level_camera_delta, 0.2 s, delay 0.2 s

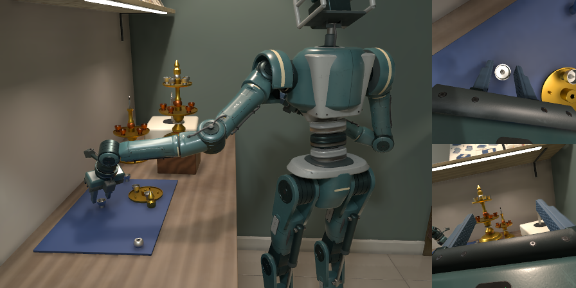R 232 271 1528, -91 -38 17, 18 -1 98, 110. L -376 533 1069, -32 87 38, 76 0 65, 38. Base. Camera 577, 0 31 95, 100 0 0

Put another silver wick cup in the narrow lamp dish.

R500500500 L500508500500500500500 B500500500
